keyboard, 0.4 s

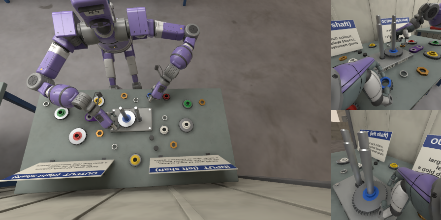R -223 885 259, 44 87 21, 43 0 -90, 29, tips 16 17 107, 16 77 108, 6 43 74, -10 40 66. L -47 906 434, -48 87 11, 21 0 98, 16, tips 17 -25 107, 19 -68 108, 6 -44 64, -10 -42 57. Base. Camera 944, 6 93 35, 100 -6 0

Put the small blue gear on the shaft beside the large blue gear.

R> x1 L> a7 r75 s32 q2 x15 middle 0 -1 -2 ring 0 -1 -1
